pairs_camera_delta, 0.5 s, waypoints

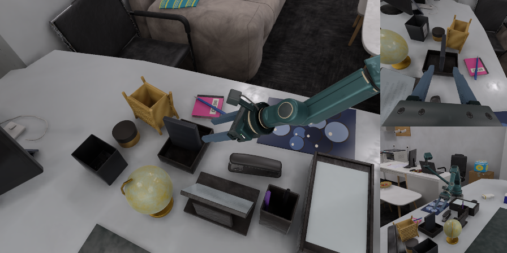R 56 9 679, -59 15 79, 44 -77 47, 48. Camera 682, -17 -60 -78

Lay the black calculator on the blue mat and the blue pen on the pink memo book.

position x=-45 y=+12 z=+51 rotation rx=-1.1 ry=-0.6 rz=-0.3
